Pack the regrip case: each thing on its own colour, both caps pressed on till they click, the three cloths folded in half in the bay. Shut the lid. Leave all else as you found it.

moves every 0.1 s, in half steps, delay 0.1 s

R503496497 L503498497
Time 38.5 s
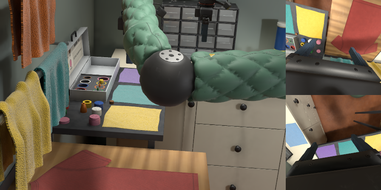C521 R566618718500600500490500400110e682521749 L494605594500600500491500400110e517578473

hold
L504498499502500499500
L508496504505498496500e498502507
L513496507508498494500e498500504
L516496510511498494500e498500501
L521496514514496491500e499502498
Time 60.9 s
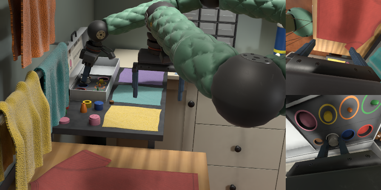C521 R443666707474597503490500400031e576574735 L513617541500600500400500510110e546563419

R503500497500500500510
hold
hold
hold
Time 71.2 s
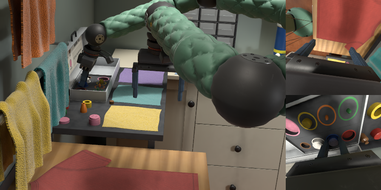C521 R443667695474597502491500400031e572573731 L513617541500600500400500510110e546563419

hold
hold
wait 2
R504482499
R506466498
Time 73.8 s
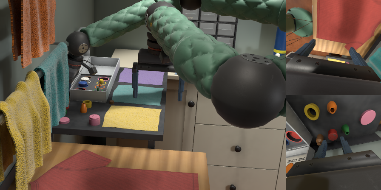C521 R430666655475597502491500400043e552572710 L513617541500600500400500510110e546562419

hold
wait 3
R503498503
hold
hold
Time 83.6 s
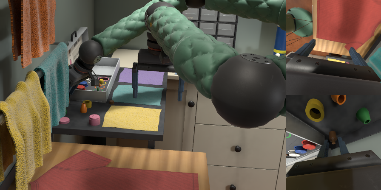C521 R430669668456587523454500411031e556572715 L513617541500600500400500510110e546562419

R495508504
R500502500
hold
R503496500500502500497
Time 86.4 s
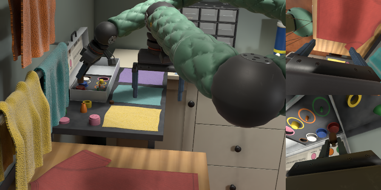C521 R441655687452587514472500404025e576565734 L513617541500600500400500510110e546563419

R510496582500486500500e524518519
R510496582500486500500e521514516
R509498578500486500500
R508502563500488500500
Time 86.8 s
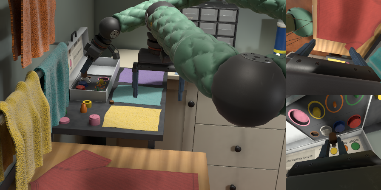C521 R443655705451587509482500402025e584566740 L513617541500600500400500510110e546562419

R506508552501492502500
R504510540501494502500
R506510539
R506510526500498500500
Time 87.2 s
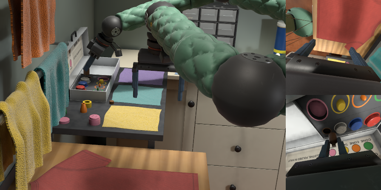C521 R444657717450587505489500401025e589569743 L513617541500600500400500510110e546563419

R504512507e480506488
R502508499e476506486
hold
hold
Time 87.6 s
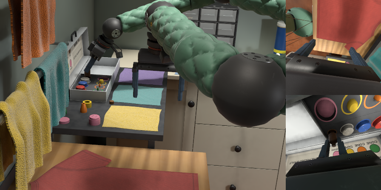C521 R444660720450587505490500400025e589570744 L513617541500600500400500510110e546562419

hold
hold
hold
R503498497
R503500497
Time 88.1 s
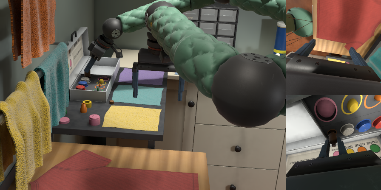C521 R444660720450587505490500400025e589570744 L513617541500600500400500510110e546563419

R503504497
R503508497
R503510497
R503512497
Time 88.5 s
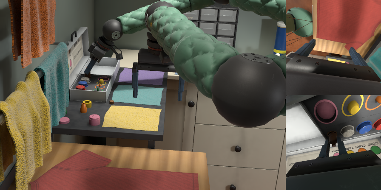C521 R444662720450587505490500400025e589571744 L513617541500600500400500510110e546563419

R503512497
R502510499
hold
R502498496500500500506
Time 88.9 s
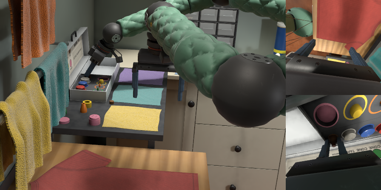C521 R444665720450587505490500400025e589572743 L513617541500600500400500510110e546563419

hold
hold
hold
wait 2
R513478497
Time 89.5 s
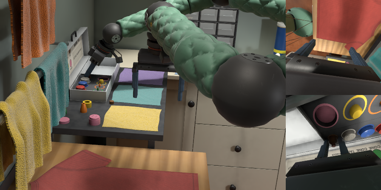C521 R444665720450587505490500400031e589573743 L513617541500600500400500510110e546563419

R523462497
R526452497e508482504
R525456493500500500517e504486502
R521464478499500496500e491490495
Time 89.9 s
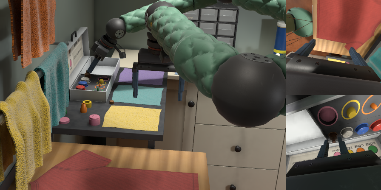C521 R448657719450586505490500400035e594569746 L513617541500600500400500510110e546562419

R519478464500500490500
R515482452500500487500
R515484449500500487500
R514490429497500487500
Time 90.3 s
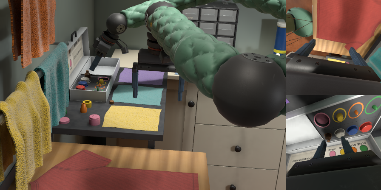C521 R451654712456590505490500400048e593567745 L513617541500600500400500510110e546563419

R514498406497500487500e444492466
R514504391497500484500e436492459
R514502393500500484500e437494458
R515504392499500483500e435498455
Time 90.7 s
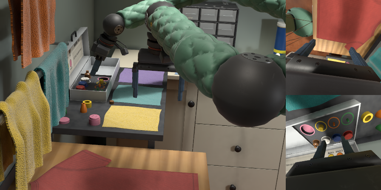C521 R454655694465594503490500401048e586564741 L513617541500600500400500510110e546563419

R514504393499500486500e436498454
R513502396499500486500e437494451
R515502395497498484500e433498446
R514502393497498484500e433500443
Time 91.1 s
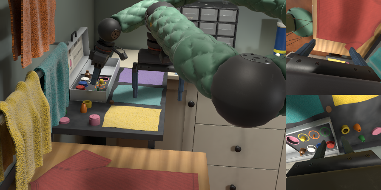C521 R457656669477597502490500400048e573562731 L513617541500600500400500510110e546562419

R512504392497500484500e434504441
R514504393499500486500e435506439
R512502395499500486500e435510437
R513502396499500486500e436512434
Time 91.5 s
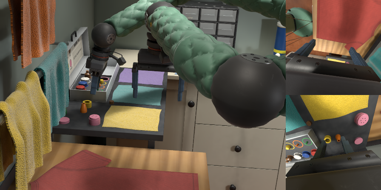C521 R460658647488599501490500400048e562561720 L513617541500600500400500510110e546562419

R513502396499500486500e436516431
R511506419498500488500e446518441
R509512438498500491500e455520449
R505510455499500493500e465518457
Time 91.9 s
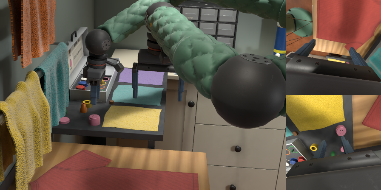C521 R462659631496600501490500400048e554562712 L513617541500600500400500510110e546562419

R506512459499500493500e466522458
R504522473499500496500e475524469
R504532489
R503524500
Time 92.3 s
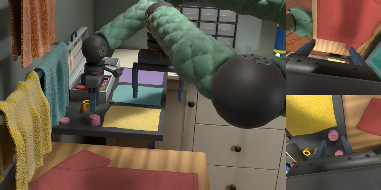C521 R462664624500600500490500400048e550563706 L513617541500600500400500510110e546562419

hold
hold
hold
hold
hold
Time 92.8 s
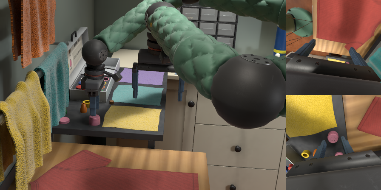C521 R462666624500600500490500400048e549565705 L513617541500600500400500510110e546563419

R503498503
hold
R503498503
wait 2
R503508503
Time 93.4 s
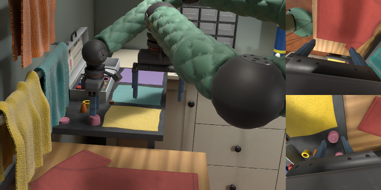C521 R462666624500600500490500400048e549565706 L513617541500600500400500510110e546563419

R503518503
R501524502
R503522500
R503512500
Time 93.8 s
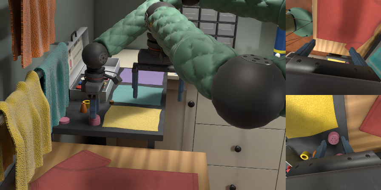C521 R462669624500600500491500400048e549567705 L513617541500600500400500510110e546563419

hold
hold
R503496500500500500497
hold
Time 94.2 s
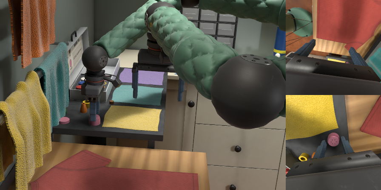C521 R462671624500600500490500400048e549568705 L513617541500600500400500510110e546563419

R501498502500500500497
R501498502500500500497
R503498500500500500497
R503496500500500500497
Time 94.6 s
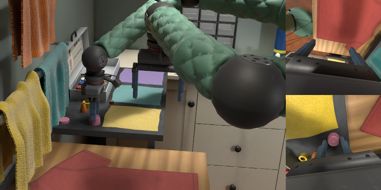C521 R462671624500600500490500400041e549569705 L513617541500600500400500510110e546563419

R504496502500500500497
R501496502498500501497
R501498502498500501497
R501498502500500500497
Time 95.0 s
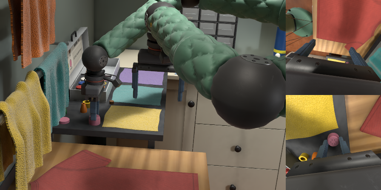C521 R462671624500600500491500400036e549569705 L513617541500600500400500510110e546563419

hold
R503498500500500500497
R503498500500500500497
hold
R504498502500500500497
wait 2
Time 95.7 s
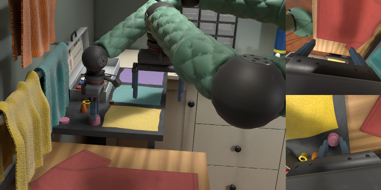C521 R462671624500600500490500400035e549569705 L513617541500600500400500510110e546563419

R501476502e494492489
R501454502
R500440500
R504444505
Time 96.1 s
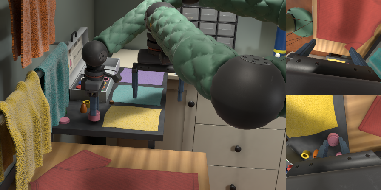C521 R462664624500600500491500400035e550564706 L513617541500600500400500510110e546563419

R503458526
R502472547
R502482560e512502518
R502482563e516496520
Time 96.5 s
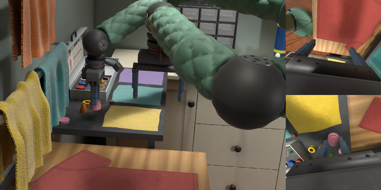C521 R462658632500600500491500400035e554562711 L513617541500600500400500510110e546563419

R504482562
R505482563
R502486576
R502492591e523512528
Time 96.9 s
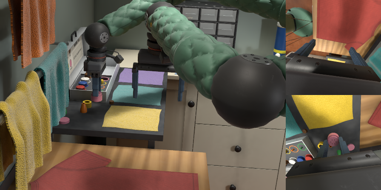C521 R462655643500600500491500400035e558561716 L513617541500600500400500510110e546562419

R503498598e527512530
R503496598e524514527
R504498600e527514527
R503496598e525514524
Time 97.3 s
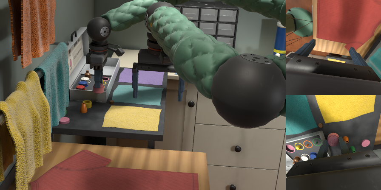C521 R462655664500600500491500400035e566562725 L513617541500600500400500510110e546563419

R503498598e522512521
R503498596
R503496596
R503496598e517514515
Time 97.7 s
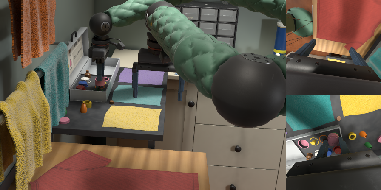C521 R462655684500600500491500400035e574563732 L513617541500600500400500510110e546562419

R503496598e510510510
R503496593
R504500574
R505504553
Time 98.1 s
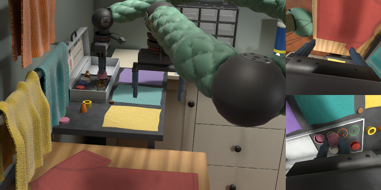C521 R462655705500600499490499400035e580564737 L513617541500600500400500510110e546562419

R501504543
R502504540
R502504540e485510491
R503506539
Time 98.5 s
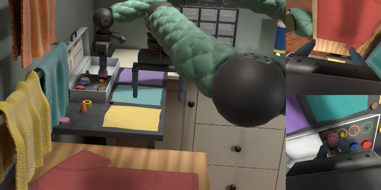C521 R462657714500600500491500400035e583567739 L513617541500600500400500510110e546562419

R503508523
R504510507
R500506497
hold
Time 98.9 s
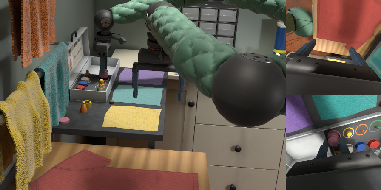C521 R462660719500600500490500400035e583568739 L513617541500600500400500510110e546562419

R502496496
hold
hold
hold
hold
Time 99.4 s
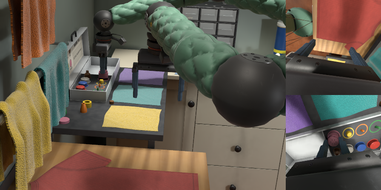C521 R462660718500600500491500400035e583568739 L513617541500600500400500510110e546562419

R502494496
hold
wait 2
R505498496
R503500495
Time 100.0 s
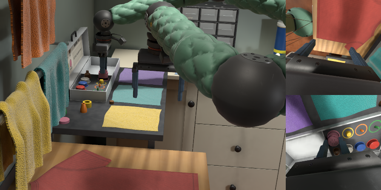C521 R462660718500600500491500400035e583568739 L513617541500600500400500510110e546562419

R503506495
R502508496
R502512499
R502512499
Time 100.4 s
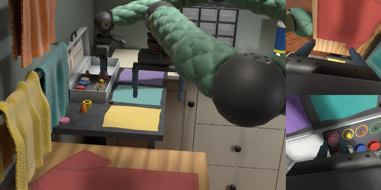C521 R462662717500600500491500400035e583569739 L513617541500600500400500510110e546562419

R503512497
R503512497
hold
R503500497500500500508
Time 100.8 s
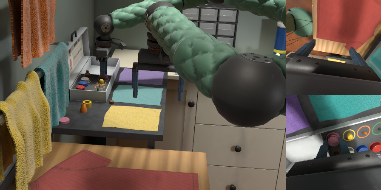C521 R462665718500600500491500400035e582570739 L513617541500600500400500510110e546562419

hold
hold
hold
hold
hold
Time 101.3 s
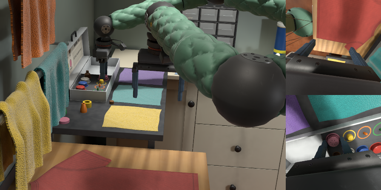C521 R462666718500600500491500400043e582570739 L513617541500600500400500510110e546562419

R502482499
R502468499
R502460499e486486489
R501462492e481488487
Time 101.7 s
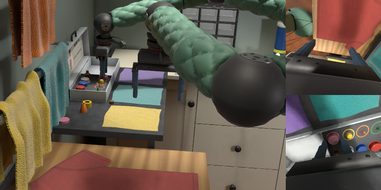C521 R462662718500600500491500400043e583570739 L513617541500600500400500510110e546562419

R492468465e474494480
R487480436e458498470
R482492411
R480496400
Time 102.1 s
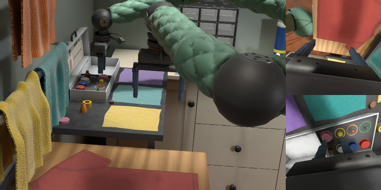C521 R460657709500600500491500400043e581566738 L513617541500600500400500509110e547563419

R481498391e442502454
R482498393e440502451
R482498396e440502448
R482500399
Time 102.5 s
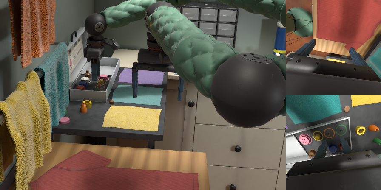C521 R456658687500600500491500400043e572565731 L513617541500600500400500510110e546562419

R481500394
R483504400e440514443
R487518420e447518448
R491534448e457526457
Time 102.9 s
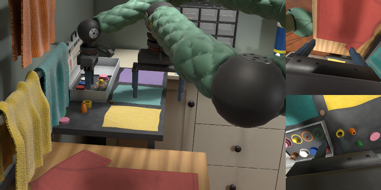C521 R452659667500600500491500400043e563565722 L513617541500600500400500510110e546562419

R497544474e469530468
R501538494
R503520500
R504506502
